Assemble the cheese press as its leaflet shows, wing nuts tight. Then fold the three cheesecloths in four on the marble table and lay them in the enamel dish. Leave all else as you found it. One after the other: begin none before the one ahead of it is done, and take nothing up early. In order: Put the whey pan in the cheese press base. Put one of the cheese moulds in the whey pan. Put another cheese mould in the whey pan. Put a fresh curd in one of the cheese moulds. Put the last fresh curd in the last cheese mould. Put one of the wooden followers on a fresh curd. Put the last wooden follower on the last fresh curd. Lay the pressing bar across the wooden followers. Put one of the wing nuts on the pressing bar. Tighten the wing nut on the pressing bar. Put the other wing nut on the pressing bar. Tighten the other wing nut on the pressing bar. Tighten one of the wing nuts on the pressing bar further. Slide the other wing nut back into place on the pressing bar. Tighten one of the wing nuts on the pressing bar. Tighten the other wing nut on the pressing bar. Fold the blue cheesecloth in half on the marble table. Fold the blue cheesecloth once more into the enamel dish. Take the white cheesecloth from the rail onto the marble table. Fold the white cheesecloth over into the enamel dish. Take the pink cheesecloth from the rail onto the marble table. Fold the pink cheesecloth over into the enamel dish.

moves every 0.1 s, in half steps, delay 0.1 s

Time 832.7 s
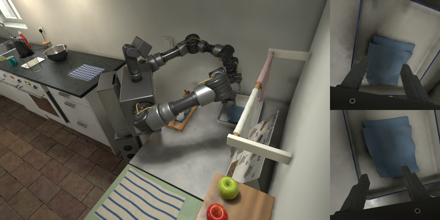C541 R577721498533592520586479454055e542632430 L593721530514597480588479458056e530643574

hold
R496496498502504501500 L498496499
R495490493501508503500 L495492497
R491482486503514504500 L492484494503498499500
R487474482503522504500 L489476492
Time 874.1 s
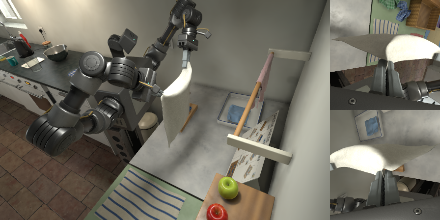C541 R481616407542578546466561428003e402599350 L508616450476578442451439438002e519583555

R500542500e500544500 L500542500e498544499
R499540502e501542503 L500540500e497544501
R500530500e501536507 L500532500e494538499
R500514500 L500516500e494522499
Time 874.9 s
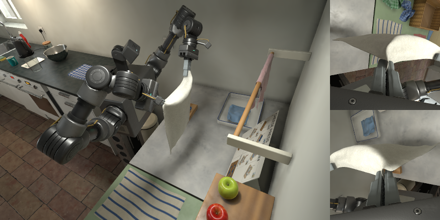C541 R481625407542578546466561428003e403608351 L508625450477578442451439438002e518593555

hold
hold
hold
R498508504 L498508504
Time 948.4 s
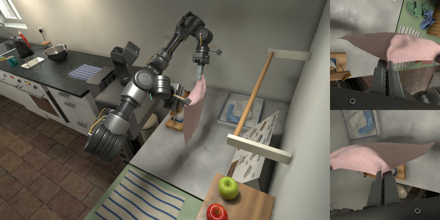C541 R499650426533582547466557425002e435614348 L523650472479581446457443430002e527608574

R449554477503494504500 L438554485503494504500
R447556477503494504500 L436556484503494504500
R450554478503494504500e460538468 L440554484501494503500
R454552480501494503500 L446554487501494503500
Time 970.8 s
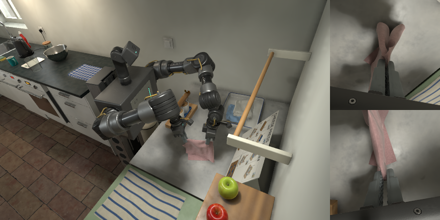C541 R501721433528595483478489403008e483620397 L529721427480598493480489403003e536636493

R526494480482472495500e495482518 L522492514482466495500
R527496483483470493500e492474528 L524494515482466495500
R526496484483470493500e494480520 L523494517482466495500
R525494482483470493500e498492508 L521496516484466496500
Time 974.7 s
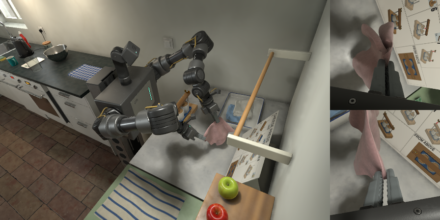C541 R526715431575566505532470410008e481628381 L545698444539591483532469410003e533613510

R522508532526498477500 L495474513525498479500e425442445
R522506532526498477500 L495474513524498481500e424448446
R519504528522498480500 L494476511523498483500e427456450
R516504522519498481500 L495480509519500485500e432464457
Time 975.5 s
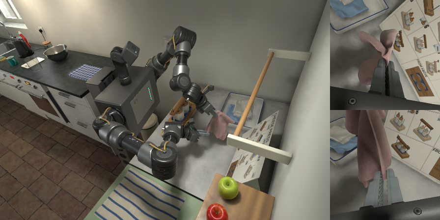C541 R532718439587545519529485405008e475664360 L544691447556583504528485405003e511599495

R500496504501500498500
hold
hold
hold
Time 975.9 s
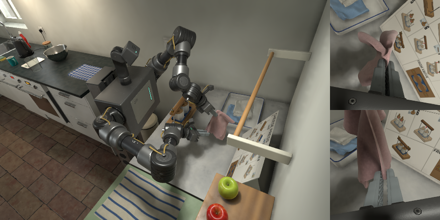C541 R532717439587545519528485405008e475665360 L544691447556583504528485405003e511599495

R499500502
hold
L500500500
hold
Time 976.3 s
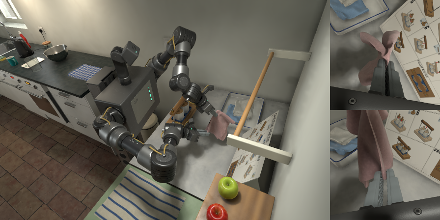C541 R532717440587545519528486405008e475665360 L544691447556583504528485405003e511599495

hold
hold
hold
hold
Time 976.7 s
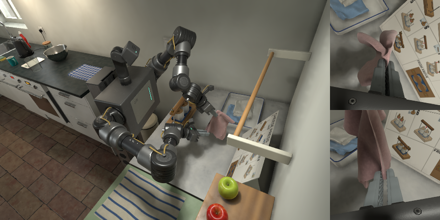C541 R532717440587545520529486405008e475665360 L544691447556583504528485405003e511599495

hold
hold
hold
hold
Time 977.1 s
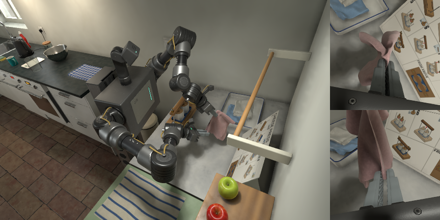C541 R532717440587545520529486405008e475665360 L544691447556583504528485405003e511599495

hold
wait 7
R500500500500500500509
hold
hold
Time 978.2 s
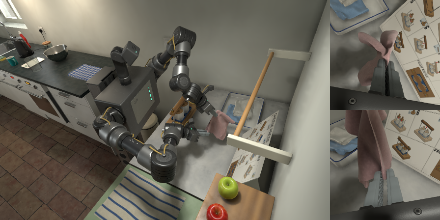C541 R532717440587545520529486405008e475665360 L544691447556583504528485405003e511599495

hold
R500500500500500500512
hold
R500500500500500500511
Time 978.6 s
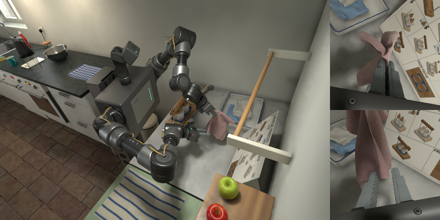C541 R532717440587545520529485405029e475665360 L544691447556583504528485405003e511599495

hold
R500498500500500500506
hold
hold
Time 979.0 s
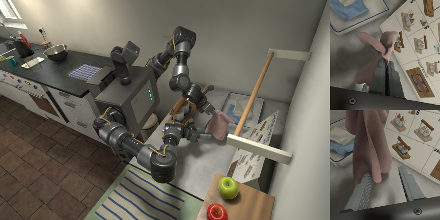C541 R532717440587545520529486405047e475665360 L544691447556583504528485405003e511599495

hold
hold
hold
hold
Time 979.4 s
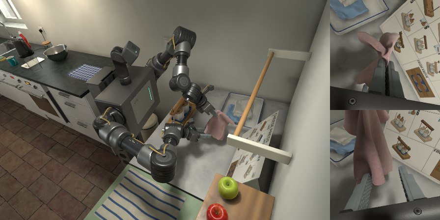C541 R532717440587545520529486405047e475665360 L544691447556583504528485405003e511599495

hold
hold
hold
hold
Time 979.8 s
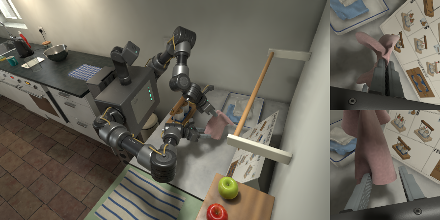C541 R532717440587545520529486405047e475665360 L544691447556583504528485405003e511599495

hold
hold
hold
hold
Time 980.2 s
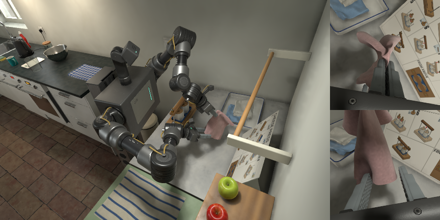C541 R532717440587545520529485405047e475665360 L544691447556583504528485405003e511599495

hold
hold
hold
R500500500500500500493
hold
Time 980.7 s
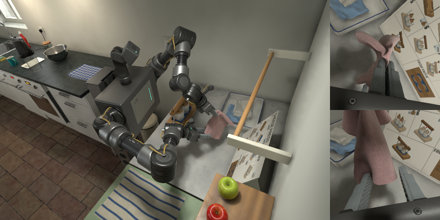C541 R532717440587545520529485405047e475665360 L544691447556583504528485405003e511599495

hold
hold
R500500500500500500492
R502498501
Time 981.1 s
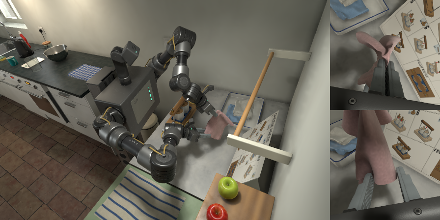C541 R532717440587545520529485405032e475665360 L544691447556583504528485405003e511599495

R502498501500500500490
hold
R501500503500500500493
R501498503
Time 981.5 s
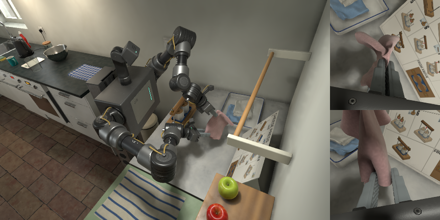C541 R532717440587545520529486405015e475664360 L544691447556583504528485405003e511599495

R502498501500500500493
R502498501
hold
R502498501
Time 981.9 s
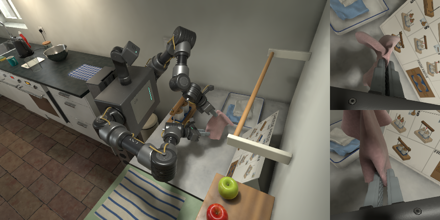C541 R533717440587545520529486405009e476664361 L544691447556583504528485405003e511599495

hold
hold
hold
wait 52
R500498500499500502500 L500500500499498502500
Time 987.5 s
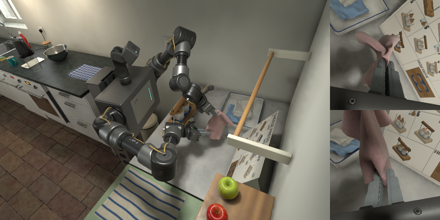C541 R533716440587545520529486405009e476663361 L544691447556583504528485405003e511599495

R498496499498498504500 L502500501500498504500
R496494498497496505500 L504502502499496506500
R494494495497494510500 L505502503497494510500
R492490494498492512500 L504502502496492512500
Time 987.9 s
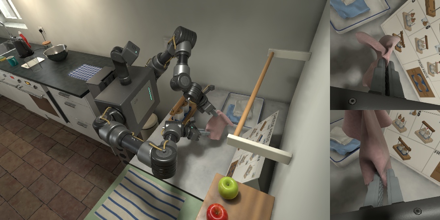C541 R532716440586547521531485406009e476658362 L544691448553585505531486406003e513600496

R491488491497492514500 L505502503497492514500
R490488493497490514500 L506504501497492514500
R489488492496490516500 L508504502497492514500
R489488490494492515500 L506504501495490513500
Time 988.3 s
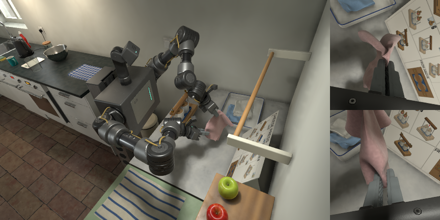C541 R530714438579556525538487408009e473650359 L545692448545589505537487408003e517601499

R491486491495492513500 L505504503495490513500
R492488494498492512500 L505502503497492514500
R491490495498492512500 L505502503498494512500
R494492495498494508500 L503502499498494508500
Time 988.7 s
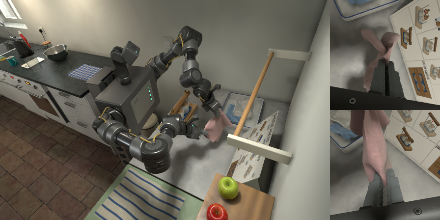C541 R529711437573563527543488411009e471645358 L547692448537593505543488411003e519603501

R496496495497496505500 L502502501498496504500
R498498499 L502500501499498502500
hold
hold
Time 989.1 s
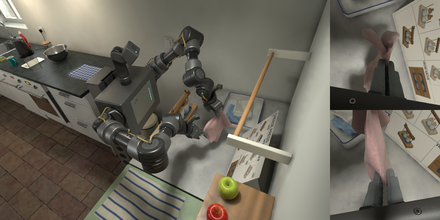C541 R528710436569566528547489412009e469642358 L547693448533594505546489412003e521604502

hold
hold
hold
hold
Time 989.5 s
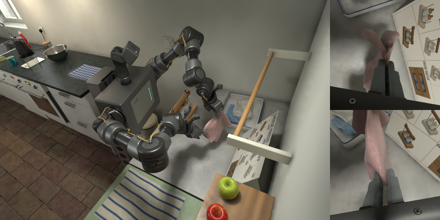C541 R528710436569566528547489412009e469642358 L547693448533594505546489412003e521604502

hold
hold
hold
hold
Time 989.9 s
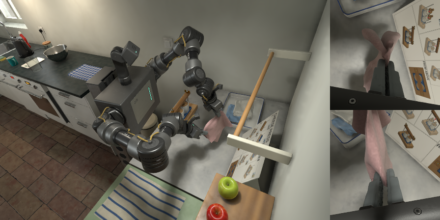C541 R528710436569566528547489412009e469642358 L547693448533594505546489412003e521604502

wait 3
R500500500503500499500 L498498499503500499500
R502502501506498497500 L498498499505498498500
R502502501507496495500 L496496498506496497500
R502504501508496493500 L495496497507496495500
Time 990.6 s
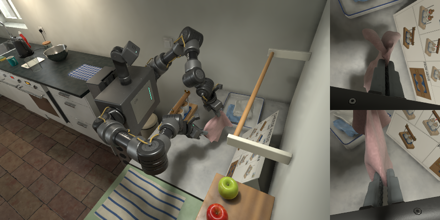C541 R528711436570564531548491413009e468646355 L547692448533594508547491412003e519604500

R502502501510496494500 L496494498507496495500
R503504504510496494500 L496496498509496496500
R504504502510496494500 L496496498509496496500
R504504502508496493500 L496496498509496496500
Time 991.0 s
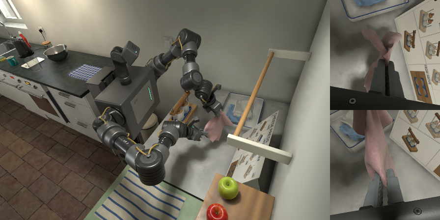C541 R529712437572559537549494413009e464654350 L546691448536592514549494413003e516604495

R502502501508496493500 L498496499506496497500
R501502503507498495500 L498498499505498498500
L499498502504498497500
hold
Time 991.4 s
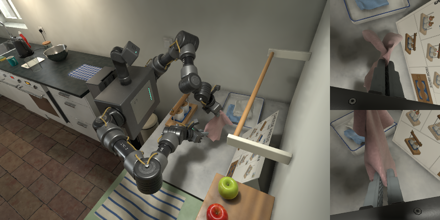C541 R529712437573555541551496414009e462660348 L546691447538591519551497414003e513604491

hold
hold
hold
hold
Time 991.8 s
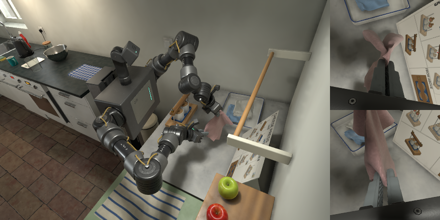C541 R529712437573555541551496414009e462660348 L546691448538591519551496414003e513604491

hold
L500500500
hold
hold
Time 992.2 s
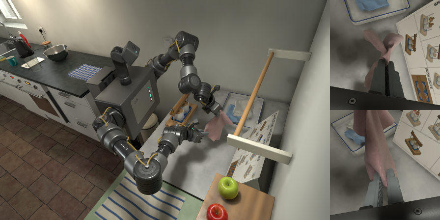C541 R529712437573555541551496414009e462660348 L546691447538591519551496414003e513604491

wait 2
R499500502500500500504
R498500504500500500519
R497500505
R499500506500500500519
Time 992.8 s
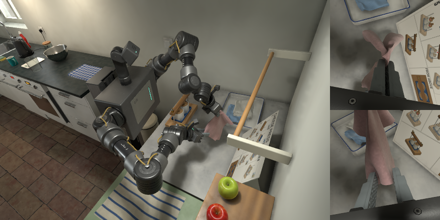C541 R529712437573555541551496414028e462660348 L546691447538591519551496414003e513604491

R498502508
R498502508500498500522e507496504
R498502508
R498500508500500500513
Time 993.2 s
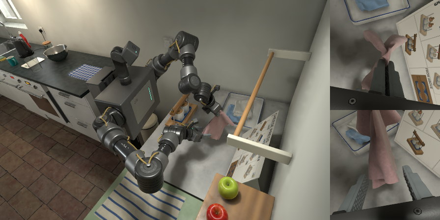C541 R529712439573555541551497414064e463660349 L546691447538591519551496414003e513604491

hold
R498500504
R499500502
hold
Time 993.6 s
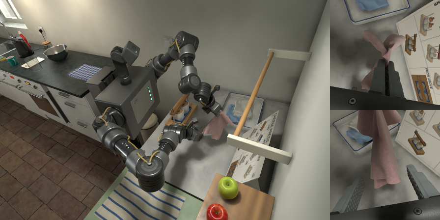C541 R528713440573555541551497414073e464659349 L546691448538591519551496414003e513604491

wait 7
R504504502
R508508506
R513512509
R517516511
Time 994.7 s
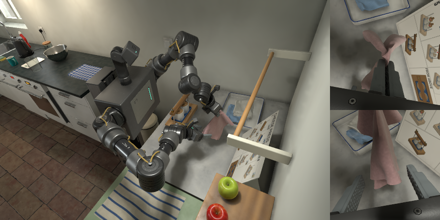C541 R529714440573555541551497414073e465661350 L546691447538591519551496414003e513604491

R518518514
R517518511501500498495
R513514509
R511510506
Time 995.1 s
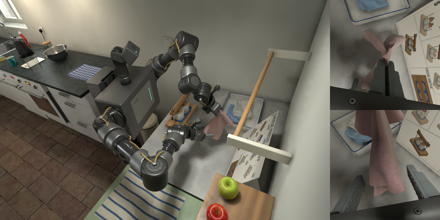C541 R533717443573554541551497414067e467666352 L546691448538591519551496414003e513604491

hold
R501502503
hold
R500500500500500500492
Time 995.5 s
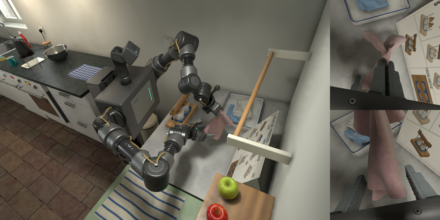C541 R534718443573554541551497414068e468666353 L546691448538591519551496414003e513604491

hold
R501500498
hold
R500500500500500500491
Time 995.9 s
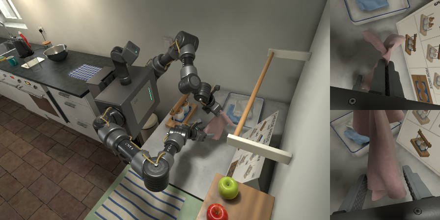C541 R534718443573554541551497414060e468666353 L546691448538591519551496414003e513604491

R501500498
hold
hold
hold
R500498500500500500492
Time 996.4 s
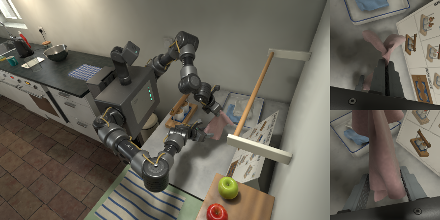C541 R534718443573554541551497414051e468667352 L546691447538591519551496414003e513604491

hold
hold
hold
R501500498500500500492
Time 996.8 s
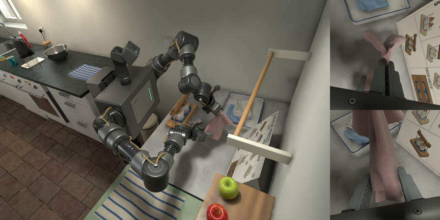C541 R534718443573554541551497414043e467666352 L546691447538591519551496414003e513604491

hold
hold
hold
R501500498500500500492
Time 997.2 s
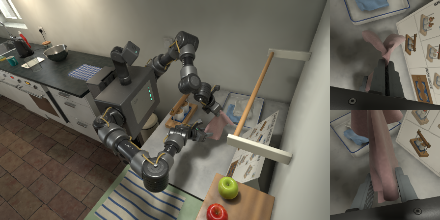C541 R534718442573554541551497414035e467666352 L546691447538591519551496414003e513604491

hold
hold
hold
hold
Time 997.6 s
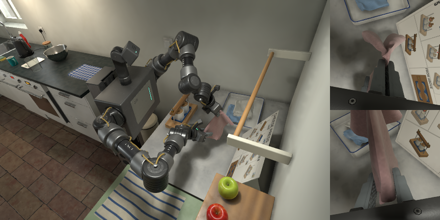C541 R535718442573554541551497414027e467667352 L546691447538591519551496414003e513604491

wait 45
R500500500500500500496
hold
hold
R500500500500500500497
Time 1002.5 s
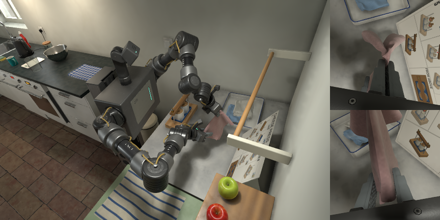C541 R535718442573554541551497414023e467667352 L546691447538591519551496414003e513604491

hold
hold
hold
hold
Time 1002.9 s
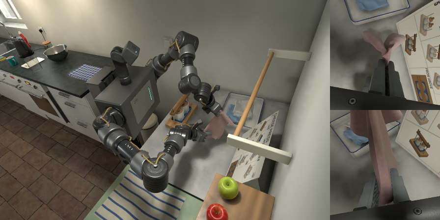C541 R535718442573554541551497414020e467667352 L546691447538591519551496414003e513604491

hold
R500500500500500500503
R500500500500500500497
hold
hold
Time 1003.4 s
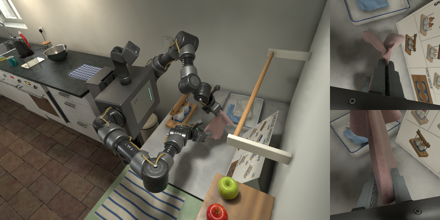C541 R535718442573554541551497414018e467667352 L546691447538591519551496414003e513604491

hold
R500498500500500500495
hold
hold
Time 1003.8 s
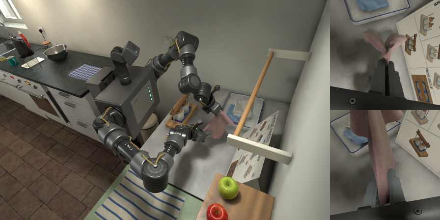C541 R535718442573554541551497414012e467666352 L546691447538591519551496414003e513604491

hold
R500500500500500500496
hold
R498500499500500500497
hold
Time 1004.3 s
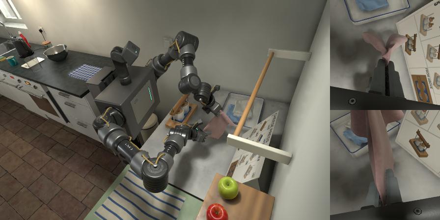C541 R535718442573554541551497414004e467667352 L546691447538591519551496414003e513604491

hold
hold
hold
hold
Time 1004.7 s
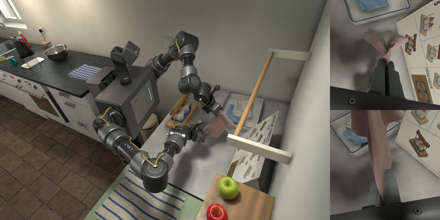C541 R535718442573554541551497414004e467667352 L546691447538591519551496414003e513604491

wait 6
R498500499496502503500 L500502500499502502500
R497500494494502503500 L499504497495504504500
R492498489491504509500 L499508497491504509500
R486498484487506511500 L502512496487506511500
